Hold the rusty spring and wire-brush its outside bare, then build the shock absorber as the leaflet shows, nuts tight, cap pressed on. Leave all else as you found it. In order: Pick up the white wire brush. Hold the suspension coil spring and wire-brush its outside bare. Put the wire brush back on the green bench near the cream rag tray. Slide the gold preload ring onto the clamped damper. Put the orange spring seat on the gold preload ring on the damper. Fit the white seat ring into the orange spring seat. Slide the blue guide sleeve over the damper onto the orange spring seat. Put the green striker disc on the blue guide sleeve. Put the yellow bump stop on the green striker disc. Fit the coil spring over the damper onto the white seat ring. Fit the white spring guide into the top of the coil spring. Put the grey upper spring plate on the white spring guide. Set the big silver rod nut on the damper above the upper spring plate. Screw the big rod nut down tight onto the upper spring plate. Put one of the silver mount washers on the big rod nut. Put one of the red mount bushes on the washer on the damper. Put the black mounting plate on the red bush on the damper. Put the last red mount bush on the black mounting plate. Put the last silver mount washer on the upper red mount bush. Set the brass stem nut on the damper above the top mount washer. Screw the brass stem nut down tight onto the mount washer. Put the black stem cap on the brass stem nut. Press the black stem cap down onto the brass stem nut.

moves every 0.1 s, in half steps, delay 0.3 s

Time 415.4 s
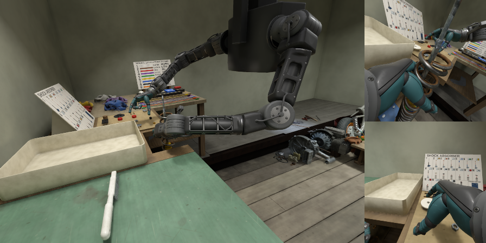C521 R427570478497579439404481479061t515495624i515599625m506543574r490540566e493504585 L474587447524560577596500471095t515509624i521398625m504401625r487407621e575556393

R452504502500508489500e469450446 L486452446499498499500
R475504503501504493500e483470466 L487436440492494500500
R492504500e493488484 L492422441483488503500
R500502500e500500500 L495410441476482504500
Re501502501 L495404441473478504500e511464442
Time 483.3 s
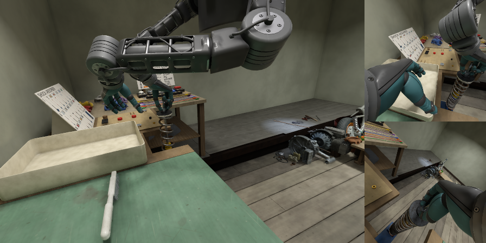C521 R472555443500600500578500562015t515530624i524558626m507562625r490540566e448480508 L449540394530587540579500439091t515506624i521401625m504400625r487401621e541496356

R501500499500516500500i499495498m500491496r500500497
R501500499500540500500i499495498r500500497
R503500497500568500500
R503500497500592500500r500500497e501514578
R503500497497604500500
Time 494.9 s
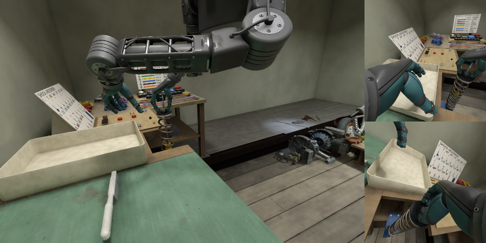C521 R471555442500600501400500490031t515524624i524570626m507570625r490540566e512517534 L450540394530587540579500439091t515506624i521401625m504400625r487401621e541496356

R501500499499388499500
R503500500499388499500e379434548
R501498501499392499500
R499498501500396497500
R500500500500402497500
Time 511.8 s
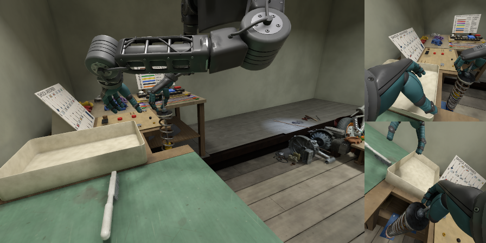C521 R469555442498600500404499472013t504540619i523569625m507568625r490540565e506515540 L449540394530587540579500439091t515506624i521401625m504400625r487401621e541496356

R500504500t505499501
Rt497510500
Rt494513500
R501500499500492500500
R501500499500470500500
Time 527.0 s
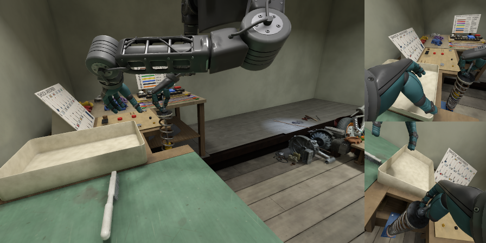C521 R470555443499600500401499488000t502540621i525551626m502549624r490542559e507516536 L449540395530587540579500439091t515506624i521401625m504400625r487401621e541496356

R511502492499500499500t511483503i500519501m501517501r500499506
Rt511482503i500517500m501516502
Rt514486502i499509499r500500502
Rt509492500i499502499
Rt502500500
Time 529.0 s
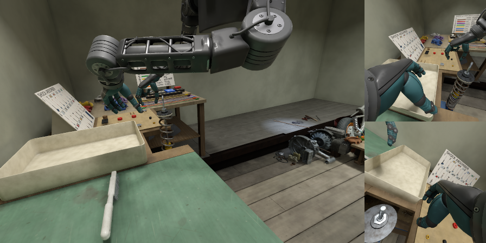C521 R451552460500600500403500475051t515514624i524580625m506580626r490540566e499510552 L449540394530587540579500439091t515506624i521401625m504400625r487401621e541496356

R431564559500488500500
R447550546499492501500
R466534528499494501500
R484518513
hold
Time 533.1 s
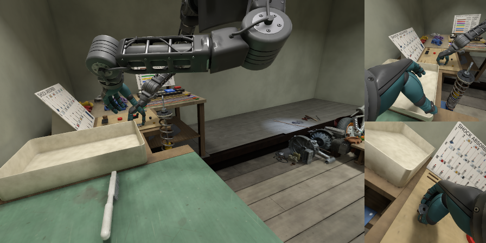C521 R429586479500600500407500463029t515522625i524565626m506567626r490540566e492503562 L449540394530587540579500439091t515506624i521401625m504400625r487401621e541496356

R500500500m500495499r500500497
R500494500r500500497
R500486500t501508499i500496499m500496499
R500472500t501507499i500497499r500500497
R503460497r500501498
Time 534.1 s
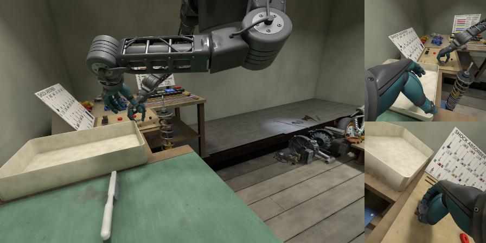C521 R431576476500600500408500462027t515523625i524565625m506567625r490541559e492501565 L449540394530587540579500439091t515506624i521401625m504400625r487401621e541496356

R553424445501494501500r500501500e496512476
R553424445e498518469
R556426445501496499500
R557426447
R557428447500498500500
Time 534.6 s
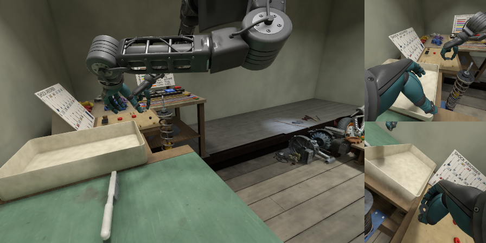C521 R445555463499600502410500457027t515523625i524565625m506567625r490542558e492504560 L449540394530587540579500439091t515506624i521401625m504400625r487401621e541496356

R563434447499500501500
R567442448499504501500
R571462456497508500500
R567486465497510497500
R544512482497508497500e520510478
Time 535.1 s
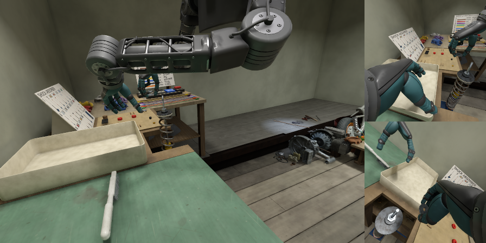C521 R461536448499600502410500456027t515523625i524565625m506567625r490542558e494512545 L449540394530587540579500439091t515506624i521401625m504400625r487401621e541496356

R517524492e507502499
R503520500
hold
hold
hold
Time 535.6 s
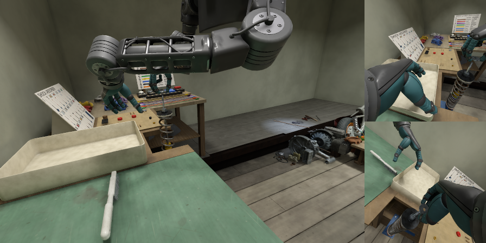C521 R472536442500600500408500462027t515523625i524565625m506567625r490542558e499514539 L449540394530587540579500439091t515506624i521401625m504400625r487401621e541496356

hold
hold
R497504497
R494506497
R496504499
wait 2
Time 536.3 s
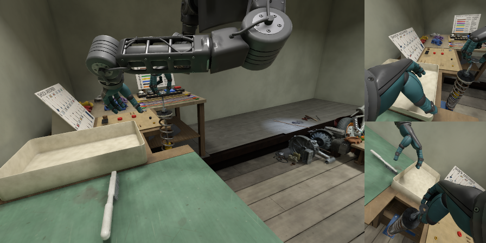C521 R472537442500600500408500462027t515523625i524565625m506567625r490542558e499514539 L449540394530587540579500439091t515506624i521401625m504400625r487401621e541496356

R501506499
R501512499
R501512501
R501510501
R500506500
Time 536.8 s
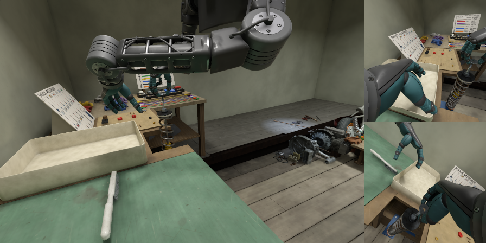C521 R472538442500600500408500462027t515523625i524565625m506567625r490542558e499514540 L449540394530587540579500439091t515506624i521401625m504400625r487401621e541496356

hold
hold
R500510500
R500522500
R500540500
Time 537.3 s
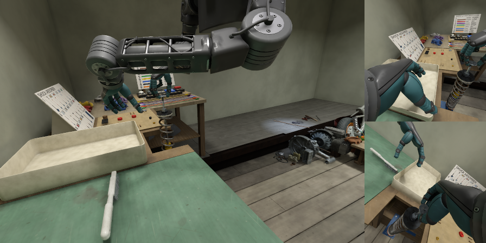C521 R472540442500600500408500462027t515523625i524565625m506567625r490542558e500514540 L449540394530587540579500439091t515506624i521401625m504400625r487401621e541496356

R500550500
R500548500
R500538500
R500526500
R500518500
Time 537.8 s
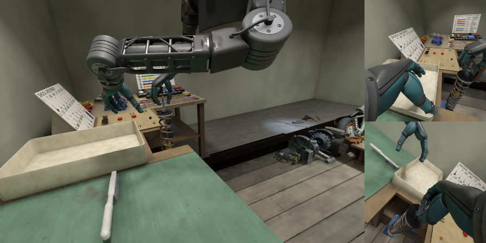C521 R472550442500600500408500462027t515523625i524565625m506567625r490542558e501514542 L449540394530587540579500439091t515506624i521401625m504400625r487401621e541496356

hold
R500504500
hold
hold
R500500500t501506499i500498499m500497499
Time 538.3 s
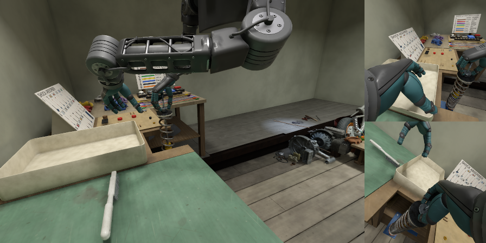C521 R472554442500600500408500462027t515523625i524565625m506567625r490542558e502514543 L449540394530587540579500439091t515506624i521401625m504400625r487401621e541496356

Rt500502500i500499500m500499500
Rt500499500i500501500m500501500
Rt500497500i500503500m500503500
Rt500495500i500505500m500505500
Rt500490500i500512500m500511500r500499503
Rt500494500m500509500r500499505
Rt500498500i500507500m500505500r500499505
Rr500499504
Rr500499503
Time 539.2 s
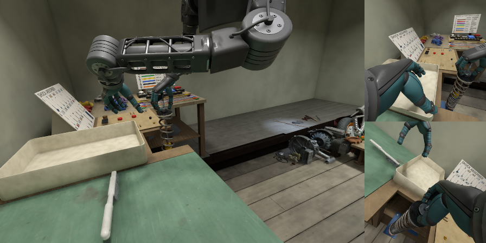C521 R472554442500600500408500462043t515516625i524574626m506575626r490541560e502514543 L449540394530587540579500439091t515506624i521401625m504400625r487401621e541496356

R500498500e493498499
R500486500e492498497
R499468501e493500496
R500444500e493502490
R499424501i500499500e490502484
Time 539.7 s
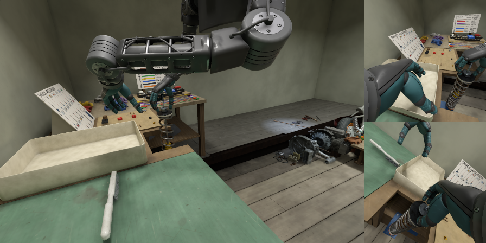C521 R472554442500600500408500462047t515516625i524578625m506578625r490540566e501514543 L449540394530587540579500439091t515506624i521401625m504400625r487401621e541496356

R494418506e489500486
R487430518e486496497
R466476548e484484541
R443522579e485468585
R433544594e488454605
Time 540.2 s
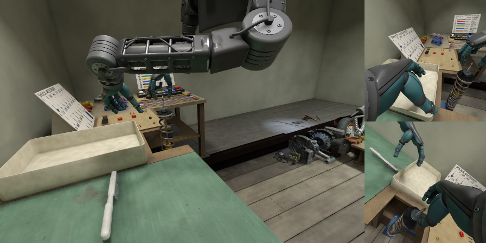C521 R472538442500600499408500462047t515516625i524577625m506578625r490540566e499514541 L449540394530587540579500439091t515506624i521401625m504400625r487401621e541496356

R430548594500502500500e488446602
R430548591e486440595
R431548593
R431548595
R433548594
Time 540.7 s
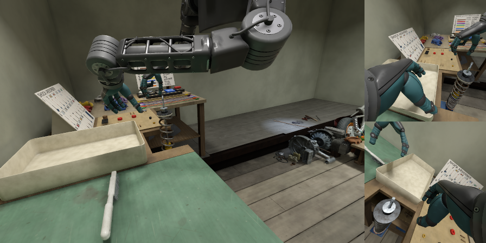C521 R455543464500600500407500462046t515516625i524577625m506578625r490540566e494502566 L449540394530587540579500439091t515506624i521401625m504400625r487401621e541496356

R431548593
R431546593
R430546594
R430546594e481452527
R431548593e480460520
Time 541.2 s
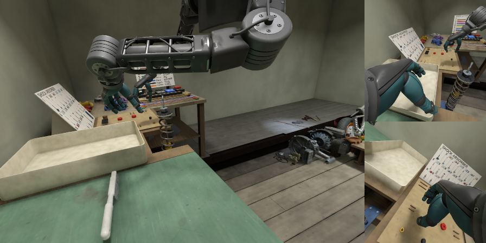C521 R437556490500600500407500462046t515516625i524577625m506578625r490540566e492485583 L449540394530587540579500439091t515506624i521401625m504400625r487401621e541496356

R433546591
R438544586
R443538576
R458526555
R476516535
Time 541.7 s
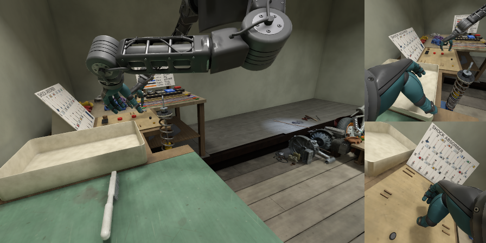C521 R418569515500600500407500462046t515516625i524577625m506578625r490540566e487475588 L449540394530587540579500439091t515506624i521401625m504400625r487401621e541497356

R490508515
R497504503
hold
hold
R500514494
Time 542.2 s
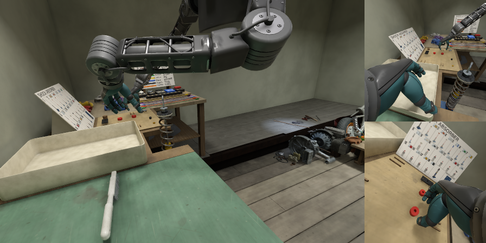C521 R410574526500600500407500462046t515516625i524577625m506578625r490540566e486474588 L449540394530587540579500439091t515506624i521401625m504400625r487401621e541497356

R502528490
R503540486
R502544487
R500540494
R501530499
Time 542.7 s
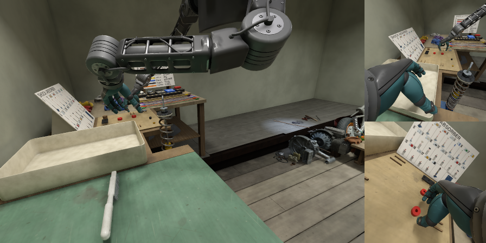C521 R410577524500600500407500462046t515516625i524577625m506578625r490540566e486477586 L449540394530587540579500439091t515506624i521401625m504400625r487401621e541497356

R500516500
hold
hold
Rt500506500i500495500m500495500
hold
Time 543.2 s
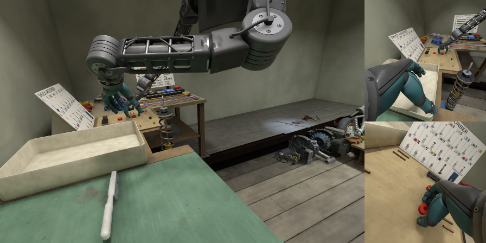C521 R411586523500600500407500462046t515516625i524577625m506578625r490540566e487484582 L449540394530587540579500439091t515506624i521401625m504400625r487401621e541497356

Ri500495500m500495500
Rt500505500i500495500m500495500
Rt500505500i500495500m500495500
Rt500505500i500494500m500495500
Rt499505500i500494500m500495500
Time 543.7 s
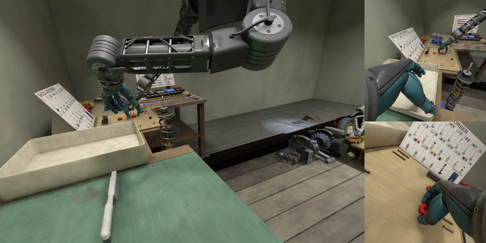C521 R410586523500600500407500462034t515522625i524571626m506572625r490540566e487484582 L449540394530587540579500439091t515506624i521401625m504400625r487401621e541497356

Rt499506500i500494500m500495500
Rt500501500i500494500m500494500
Rt500504499i499498499m500498499
Rt501509497i499498498m500497498r500500499
Rt502515496i499497499m500497498r500500497
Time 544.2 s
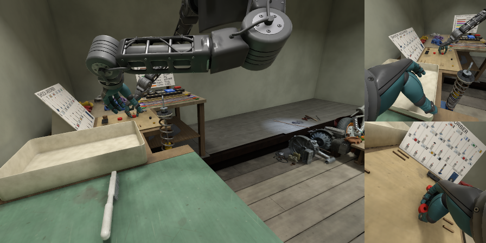C521 R410586523500600500407500462023t515526625i524563626m506565626r490540566e487484582 L449540394530587540579500439091t515506624i521401625m504400625r487401621e541497356

R500498500i499495499m500495498
R500484500t501512497m500494498r500500497
R501468499i499493498r500500497
R510452487i499494498
R522444471r500500497
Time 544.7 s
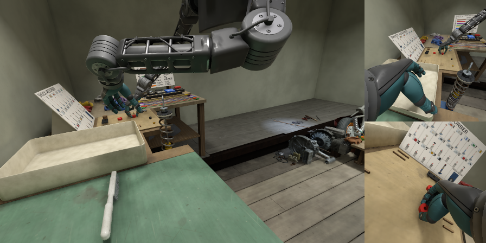C521 R411585523500600500407500462021t515528624i524564626m506566626r490540563e487484582 L449540394530587540579500439091t515506624i521401625m504400625r487401621e541497356

R540444447
R556450428r500501497e510498504
R562452420
R560452421
R560454421r500501499
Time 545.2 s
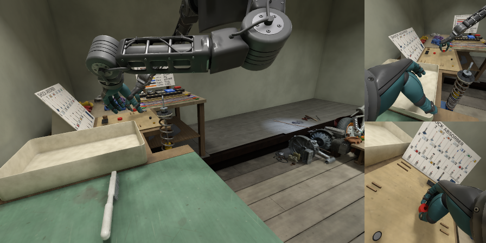C521 R419571512500600500407500462021t515528624i524564625m507566626r490540559e489479586 L449540394530587540579500439091t515506624i521401625m504400625r487401621e541496356

R560454421
R562454420
R562452420m499493497r499501499e506540469
R562454420
R559452420
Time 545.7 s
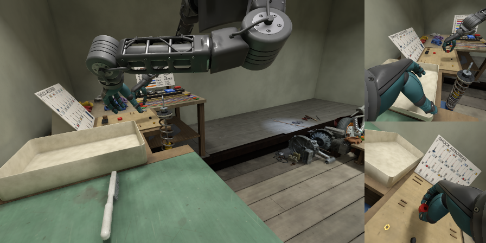C521 R435558491500600500407500463021t515528624i524564625m507566626r490542557e492487582 L449540394530587540579500439091t515506624i521401625m504400625r487401621e541496356

R560454421
R560452421
R560452421
R560452421e504550421
R560454421e504546415
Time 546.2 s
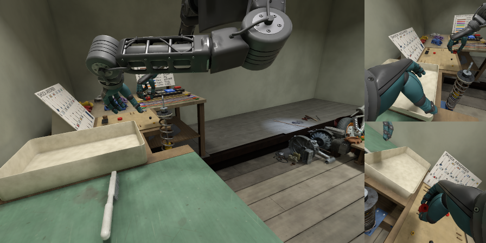C521 R452545469500600500407500463021t515528624i523564625m506565625r489543556e495500568 L449540394530587540579500439091t515506624i521401625m504400625r487401621e541496356

R560454421e508542408
R559462426
R550472434
R532496458500498500500
R514516480
